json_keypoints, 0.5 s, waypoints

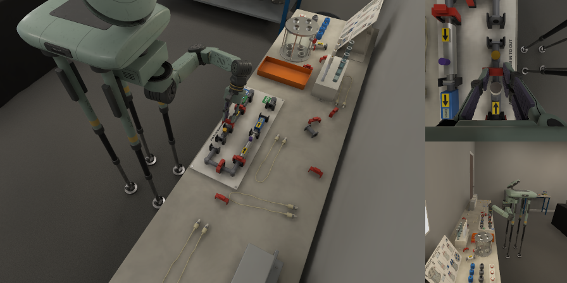R 519 97 103, -3 -38 -93, -100 7 0, 27. Base. Camera 805 -709 1080, -25 53 -81, 91 41 -1
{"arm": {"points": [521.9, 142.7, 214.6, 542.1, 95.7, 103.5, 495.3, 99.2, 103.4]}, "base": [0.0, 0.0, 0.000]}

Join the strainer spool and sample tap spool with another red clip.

{"arm": {"points": [522.8, 129.1, 220.9, 528.7, 94.4, 105.8, 508.8, 96.2, 106.0]}}
